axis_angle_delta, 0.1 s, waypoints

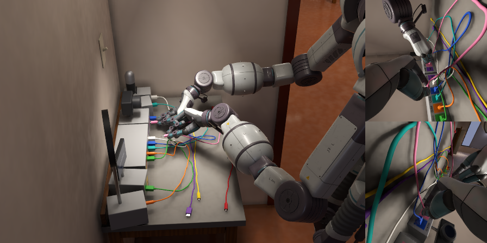R 770 -179 40, 90 17 -40, -26 95 -17, 0, tips 20 46 155, 25 64 155, 9 56 79. L 688 -40 88, 78 32 -53, -44 89 -11, 0, tips 19 -44 153, 24 -70 155, 9 -55 83. Base. Camera 327 1274 1084, 19 -80 -57, -98 -21 -4

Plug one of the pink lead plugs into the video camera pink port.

right position: 1.0 0.0 -0.1; rotation: -0.83 0.26 0.50 0.6; thumb: 0.5 3.0 -1.2; index: 0.5 -2.6 -1.1; middle: 0.0 0.0 0.0
left position: 0.1 0.0 -0.2; rotation: -0.10 0.11 0.99 0.7; gripper: 0.1; thumb: 0.1 -0.7 -0.2; index: 0.1 0.6 -0.2; middle: 0.0 0.0 0.0
base: 0.0 0.0 0.0
